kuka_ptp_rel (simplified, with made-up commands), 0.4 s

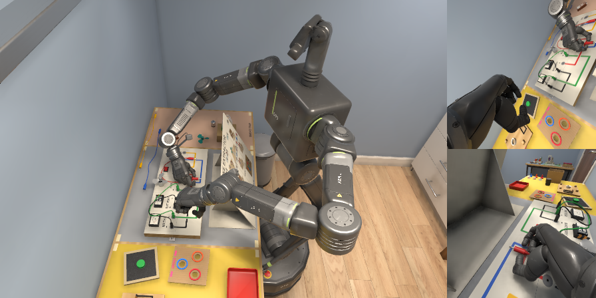R joints 53 36 -80 71 118 -64 -49, 384 -112 23, -52 15 -84, 27 96 1, 12, tips 18 28 107, 17 66 108, 6 44 74, -10 40 66, -21 39 60. L joints 99 59 -104 113 75 -42 8, 486 195 251, 19 8 -98, -65 76 -6, 9, tips 18 -30 106, 18 -64 108, 6 -44 74, -10 -40 66, -21 -39 59. Torso joints 375. Base. Camera 599 761 1118, -26 -66 -70, -94 33 4

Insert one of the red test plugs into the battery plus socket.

R: PTP_REL {A1 0.01, A2 -0.05, A3 0.01, A4 -0.12, A5 0.03, A6 -0.06, A7 -0.06}
R: GRIP(4.6)
R: SET_thumb({thumb_x 0.4, thumb_y 4.9, thumb_z -0.1})
R: SET_index({index_x 1.0, index_y -5.1, index_z 0.0})
L: PTP_REL {A1 -0.02, A2 -0.07, A3 0.00, A4 -0.10, A5 0.04, A6 0.01, A7 -0.04}
L: GRIP(9.3)
